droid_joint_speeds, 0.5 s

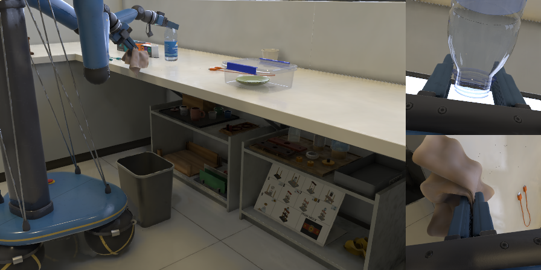R joints -37 3 136 -36 -109 125, 453 -94 863, 63 -23 -74, 70 -26 67, 8. L joints -14 50 56 19 -37 -19, 866 -30 936, 84 -42 -34, 44 90 0, 55. Torso joints 508. Base. Camera -976 -1330 1091, 81 49 -33, 52 -86 0

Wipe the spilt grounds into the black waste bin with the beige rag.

[0.09, 0.05, -0.02, 0.05, 0.01, -0.07, 0.96, 0.00, 0.00, -0.01, 0.00, 0.00, 0.00, 0.45, 0.000, 0.000, 0.000, 0.000]
